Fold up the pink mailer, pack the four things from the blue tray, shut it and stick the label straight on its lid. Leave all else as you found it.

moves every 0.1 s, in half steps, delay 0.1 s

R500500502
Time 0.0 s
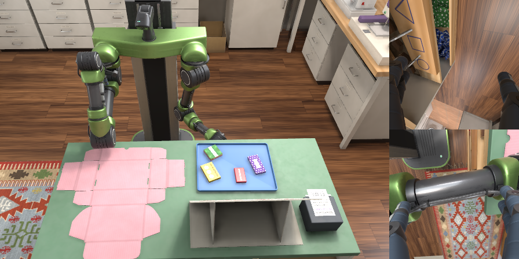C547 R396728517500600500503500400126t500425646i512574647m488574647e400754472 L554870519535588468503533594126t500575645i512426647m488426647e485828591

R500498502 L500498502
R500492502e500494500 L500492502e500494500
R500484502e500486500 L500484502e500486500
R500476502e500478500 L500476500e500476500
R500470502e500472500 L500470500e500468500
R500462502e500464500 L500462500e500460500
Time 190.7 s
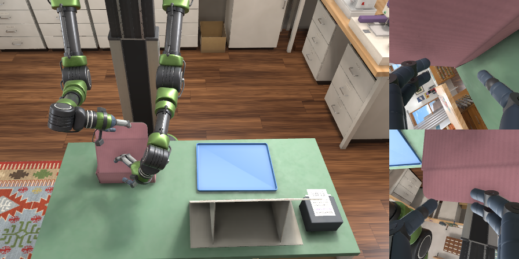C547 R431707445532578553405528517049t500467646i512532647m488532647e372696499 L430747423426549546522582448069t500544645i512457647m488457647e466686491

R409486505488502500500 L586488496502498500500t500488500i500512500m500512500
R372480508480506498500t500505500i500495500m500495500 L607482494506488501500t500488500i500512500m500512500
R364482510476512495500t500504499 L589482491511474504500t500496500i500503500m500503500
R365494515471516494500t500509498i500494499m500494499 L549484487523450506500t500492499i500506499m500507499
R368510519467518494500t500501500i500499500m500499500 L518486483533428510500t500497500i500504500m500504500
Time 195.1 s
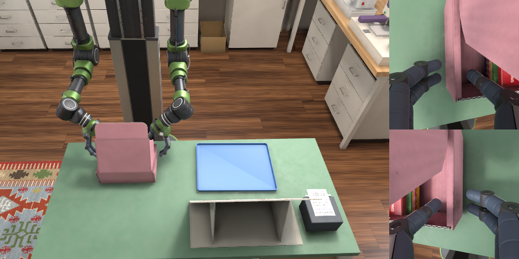C547 R399763459525589461403522488036t500473645i512526646m488526647e362711564 L458763460477589460403478508036t500527646i512474646m488474647e471712566

hold
R492504498t500504500i500496500m500496500 L496502501500498500500t500496500i500504500m500504500
R492504498500498500500t500505500i500495500m500495500 Lt500495500m500505500
Rt500505500m500495500 L493502503t500495500i500504500m500505500
Rt500505500i500495500m500495500 Lt500495500i500504500m500505500
Rt500505500i500495500m500495500 Lt500495500i500504500m500505500
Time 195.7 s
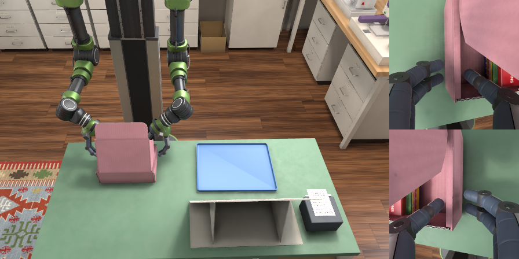C547 R399763459525589461403522488029t500477645i512523646m488522647e362711564 L458763460477588459403478508028t500523645i512477646m488478647e471712567

Rt500505500i500495500m500495500 Lt500495500i500504500m500505500
Rt500505500i500495500m500495500 Lt500495500i500504500m500505500
Rt500505500i500495500m500495500 Lt500495500i500504500m500505500
Rt500505500i500495500m500495500 Lt500495500i500504500m500505500
Rt500505500i500495500m500495500 Lt500495500i500504500m500506500
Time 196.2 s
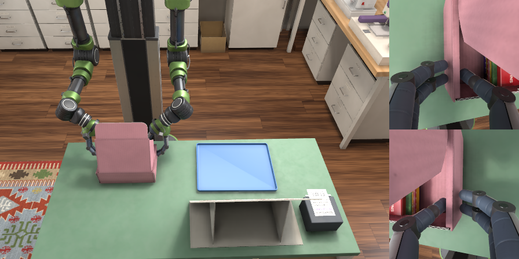C547 R399763458525589461403522487013t500485646i512515647m488514647e362711564 L457763460477588459403478508013t500515646i512483646m488485647e471711567

Rt500499500i500495500m500495500 L496502499t500495500i500504500m500500499
Rt500502499i500499499m500499499 Lt500500499i500504500m500499499
Rt500508497i500496498m500495498 Lt500498499i500501500m500503499
Rt500515494i500492496m500491496 Lt500493497i500504498m500509498
Rt500517492i500488495m500488495 Lt500486494i500509496m500512496
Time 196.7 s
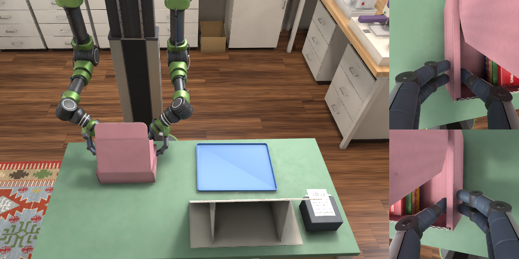C547 R399763458525589461403522487007t500487645i512512646m488511647e362711564 L457763460477588459403478508008t500512646i512487647m488487647e471711567

Lt500483492i500512495m500514495
Rm500487495
Li500510496
Rt500515493
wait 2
R493496495508500500500 L497494495508500500500
R494486489518500501500 L496484489518500499500
R494474478528500501500 L498472481529500499500
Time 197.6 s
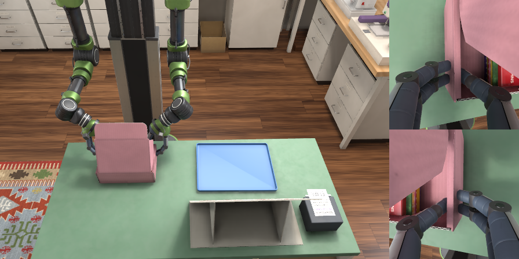C547 R399763458525589463403522488005t500489645i512511646m488511646e362711563 L457763460477589461403478507005t500511645i512488646m488488647e471712566

R497468475536498501500 L497466473535500501500
R496464469539498499500 L498462469541500500500
R496464467541500500500 L497462465541500500500
R497466465540500502500 L497464465541500500500
R496470467538500501500 L498466467536500501500
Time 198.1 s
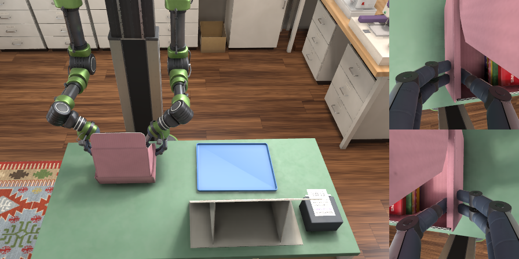C547 R399755453525596487403524494005t500489645i512511646m488511647e362712547 L457756454476596486403476501005t500511645i512488646m488488647e473712550

R496472469535500501500 L498470467535500501500
R496476469531500500500 L498474469531500500500
R495482471529500499500 L497480471529500499500
R495486473524500501500 L497484473524500501500m500514494
R496488477522500500500 L498486477522500500500
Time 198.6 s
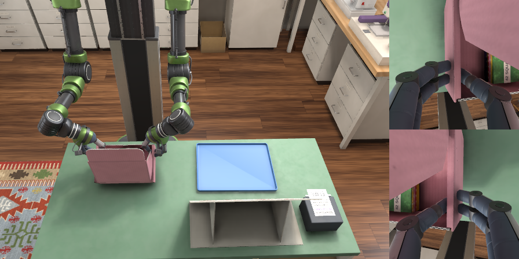C547 R399750447524597511403524500005t500489645i512511646m488511647e362709528 L458750448476597510403476495005t500511645i512488646m488488647e474709531

R496490479518500499500 L498488479520498500500
R496492479518500499500 L498490481518498499500
R496492481518500499500 L498490481516500501500
R496494481516500501500 L497492483514500501500
R497494485512500500500 L497494485512500500500
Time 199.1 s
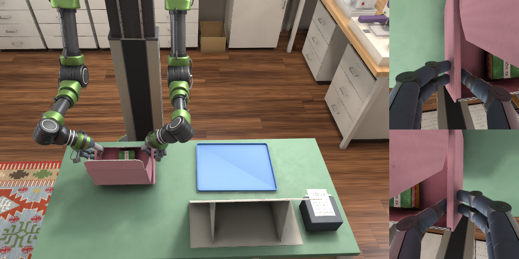C547 R399747442523594525403523503005t500489645i512511646m488511647e362705516 L458747444475594523403477492005t500511645i512488646m488488647e475705519

R496498489 L498496491
hold
hold
hold
hold
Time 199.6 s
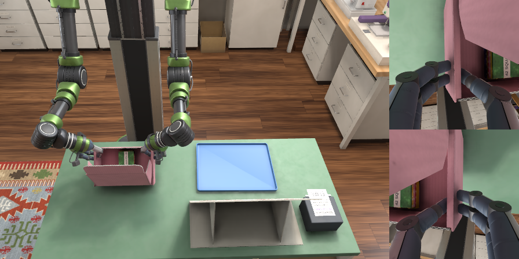C547 R399746441523593529403523504005t500489645i512511646m488511647e362704512 L458746442475593527403477491005t500511645i512488646m488489647e475703515

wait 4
R497506507496500499500 L498504508496500501500
R497508516488500500500 L499508516488500500500
R496516530476500499500 L498516530478500500500t500485493m500514494
R494522540467500500500 L496520540467498500500
R495530548460500498500 L497528546459498500500
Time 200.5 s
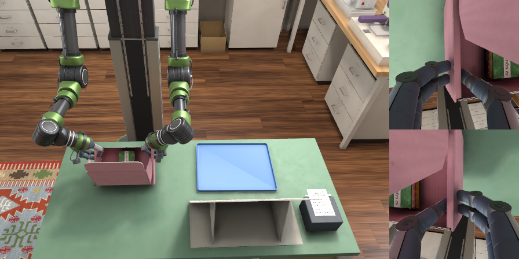C547 R399747442523595523403523502005t500489645i512511646m488511646e362706517 L458748444475594522403476492005t500511645i512488646m488489647e475705520

R494534550456500498500 L497532548455500500500
R495538548454500497500 L497536548453500499500
R493540546453500499500 L495538546454500497500
R494542540455500500500 L496540542456500498500
R493544537459500500500 L495542536460500498500
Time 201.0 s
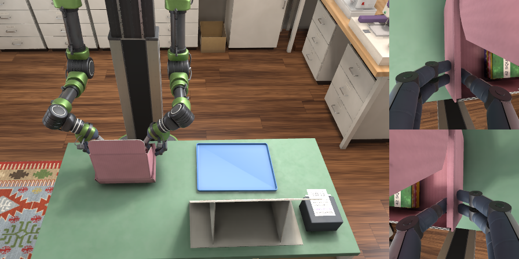C547 R399753451524597495403524496005t500489645i512511646m488511647e362712542 L458753453476597494403475499005t500511645i512488646m488489647e473711545

R492540529464500499500 L496540530464500499500
R493538525467500500500 L497536526467500500500
R492532519474500499500 L496530520474500499500
R493528515480500500500 L497524514480500500500
L497516507488498500500
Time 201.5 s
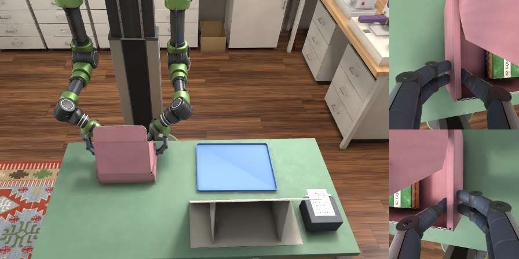C547 R399761458525591466403522489005t500489645i512511646m488511646e362712560 L457762459477591465403478506005t500511645i512488646m488489647e472712564

R493512503
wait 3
Rt500511495i500492497m500490496 Lt500489495i500507497m500511495
Rt500504499i500497499m500497499 Lt500496498i500502499m500504498
Rt500499500i500501500m500501500 Lt500501500i500499500m500499500
Rt500498500i500502500m500502500 Lt500502500i500498500m500498500
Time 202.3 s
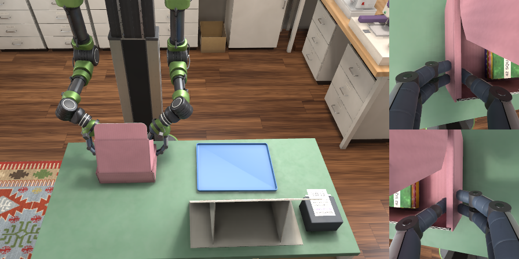C547 R399763458525589461403522488007t500487646i512511646m488511647e362711564 L457763460477588459403478507006t500512645i512488646m488488646e471711567

Rt500497500i500503500m500503500 Lt500503500i500497500m500497500
Rt500497500i500504500m500504500 Lt500503500i500496500m500496500
Rt500490500i500511500m500511500 Lt500512499i500489500m500490500
Lt500510500i500491501m500491500
hold
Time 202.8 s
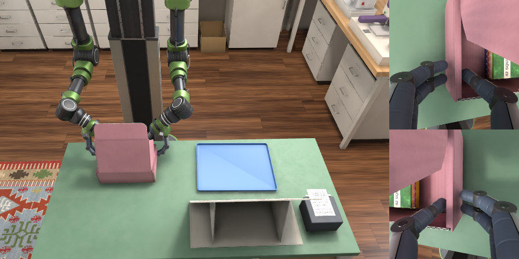C547 R399763458525589461403522488022t500479646i512519646m488519647e362711563 L458763460477588459403478507023t500521645i512480646m488481647e471711567

hold
L496502501500502498500i500499500
hold
hold
hold
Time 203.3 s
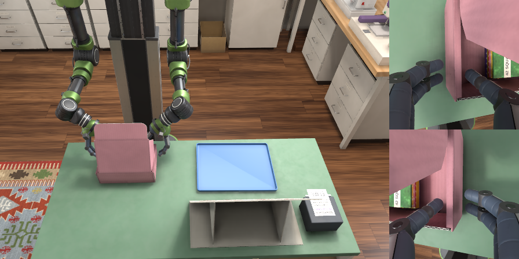C547 R399763458525589461403522488031t500475646i512524646m488524647e362711563 L458763460477589460403478507031t500525645i512476647m488476647e471711567

L496502499
R494498501 L496498499
R494490501 L496490499
R494474497 L496474497
R495460493500498500500 L495458493500500500500
R497442485494496499500 L494440487496502501500
R498432479490496498500 L492430480490502500500
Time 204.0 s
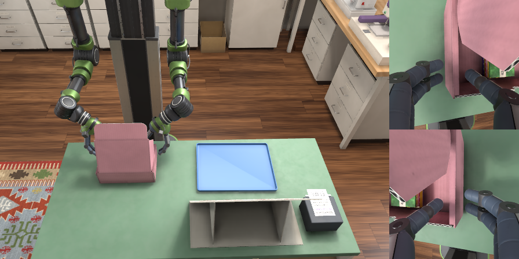C547 R399759458525589461403522487031t500475646i512524646m488524647e362711563 L458759460477588459403478507031t500525645i512476647m488476647e471711567

R499428471486494499500 L491426472486504499500
R501430465486494499500 L492428468486504499500
R499440461486494499500 L493436462487504502500
R499448461488494498500 L493446462487502502500
R498464467492496498500 L493462470492502500500
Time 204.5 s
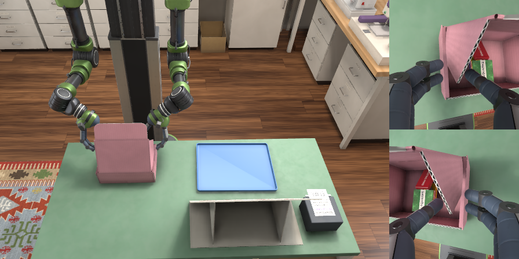C547 R400744452528584454404521481031t500475646i512524646m488524647e362712560 L457744454475584452403478512031t500525645i512476647m488476647e472712563

R498476477 L494476478494502499500
R496490489498498500500 L494488489
hold
L496500499500500500500
hold
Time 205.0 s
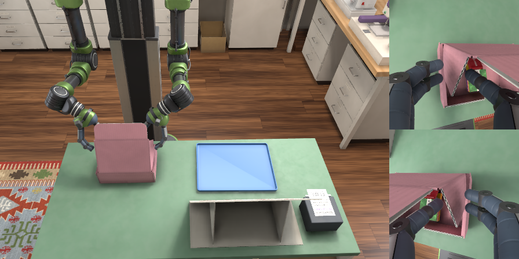C547 R401738447530582451405522479031t500475646i512524646m488524647e362712556 L457738449475582449403479514031t500525645i512476647m488476647e472712560

hold
R492504498500502500500t500505500i500497500m500496500 L496504497t500496500i500504500m500504500
R490504498i500496500m500495500 L497504493500502500500t500495500i500505500m500505500
Rt500505500m500495500 Lt500495500i500505500m500505500
Rt500505500i500496501m500495500 Lt500495500i500505500m500505500
